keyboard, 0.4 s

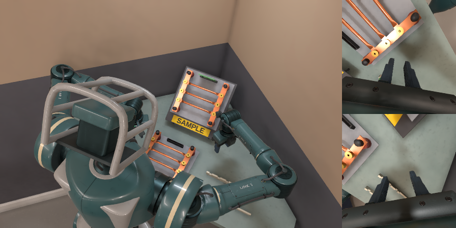R 244 1055 660, 0 100 1, 85 0 53, 50. L -133 1066 724, 0 100 0, -99 1 -15, 24. Base. Camera 1178, 1 78 62, 100 -2 0

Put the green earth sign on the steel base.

L> a1 r8 w86 q33
